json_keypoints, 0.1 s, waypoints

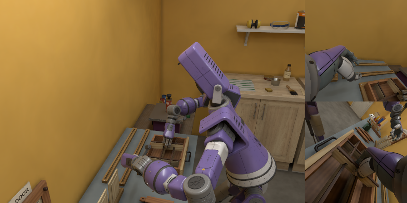R 347 -159 77, 17 -1 -98, -4 100 -2, 3, tips 16 40 124, 21 58 124, 4 58 124, -10 40 66. L 465 169 207, 0 -82 -58, -100 0 0, 28, tips 15 -25 124, 24 -69 126, 6 -68 125, -10 -40 66. Base. Camera 122 1157 1005, 21 -88 -42, -97 -23 -1
{"right": {"points": [326.0, -158.0, 195.5, 347.4, -170.8, 77.5, 346.4, -147.5, 77.1], "thumb": [15.9, 39.8, 124.2], "index": [21.3, 58.5, 123.6], "middle": [4.1, 57.8, 124.0], "ring": [-9.8, 40.5, 65.9]}, "left": {"points": [465.4, 267.4, 275.7, 441.0, 169.4, 206.5, 489.4, 169.2, 206.6], "thumb": [14.8, -25.1, 124.2], "index": [23.8, -68.6, 125.6], "middle": [6.5, -68.3, 125.4], "ring": [-10.2, -40.5, 66.2]}, "base": [0.0, 0.0, 0.000]}

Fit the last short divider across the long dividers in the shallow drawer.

{"right": {"points": [325.0, -158.8, 185.5, 346.1, -169.7, 67.5, 345.0, -149.8, 67.1], "thumb": [17.1, 61.3, 115.2], "index": [20.6, 48.8, 120.0], "middle": [4.4, 49.4, 120.1], "ring": [-9.9, 40.3, 65.1]}, "left": {"points": [465.6, 267.1, 275.8, 440.4, 169.3, 206.5, 489.2, 168.9, 206.5], "thumb": [14.7, -25.2, 124.2], "index": [24.0, -69.6, 124.5], "middle": [4.8, -68.2, 124.6], "ring": [-10.2, -40.5, 65.5]}, "base": [0.4, -0.3, -0.001]}
